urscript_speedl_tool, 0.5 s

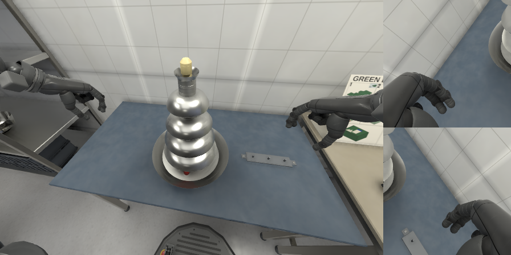R 294 268 220, 0 100 1, -27 -1 96, 65, tips 15 6 124, 24 86 126, 6 86 126, -10 41 66, -22 39 59. L -335 269 329, 0 100 0, -57 0 -82, 34, tips 15 -22 124, 24 -71 125, 6 -72 126, -10 -41 66, -21 -39 60. Base. Head 10 39. Camera 561, -2 73 68, 100 2 0

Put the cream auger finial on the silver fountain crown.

halt
